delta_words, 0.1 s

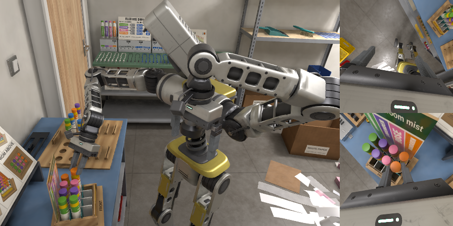R -327 701 743, -29 82 -49, -87 -1 50, 27. L 76 372 508, 0 100 0, -67 0 74, 110. Base. Camera 865, 3 50 87, 100 -6 0

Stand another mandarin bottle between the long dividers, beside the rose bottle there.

R down 17 close 4 B500500500
